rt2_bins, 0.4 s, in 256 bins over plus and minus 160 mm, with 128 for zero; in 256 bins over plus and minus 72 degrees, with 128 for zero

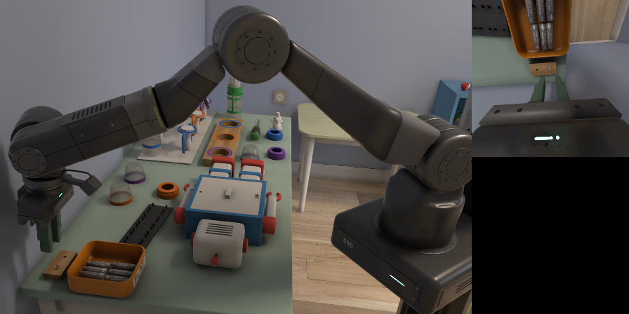R 722 -316 83, 7 -6 -100, 61 79 0, 20. Base. Camera 776 386 585, -49 -75 -45, -85 53 4

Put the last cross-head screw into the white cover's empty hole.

0 128 128 116 128 128 127 208 128 128 128
